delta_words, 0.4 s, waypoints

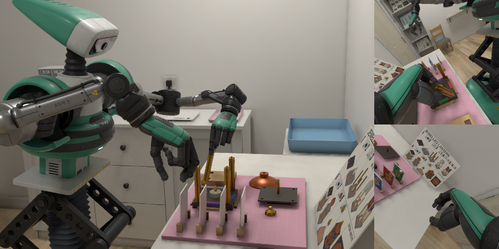R -42 322 884, 0 100 0, 100 0 1, 24, tips 15 27 124, 23 66 125, 6 66 125, -10 40 66, -22 39 60. L 63 429 1388, -29 95 -15, 22 21 95, 4, tips 15 -32 124, 16 -58 126, 7 -45 63, -10 -43 56, -22 -42 51. Base. Camera 585, -1 24 97, 100 4 0

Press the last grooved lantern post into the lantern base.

R right 0 open 1t500500500i501500500m500500500r500500500l500500500 L left 2 down 9 near 9 tipnear 1 close 4t501490497i502510497m500500500r500500500l500500500 B500500500
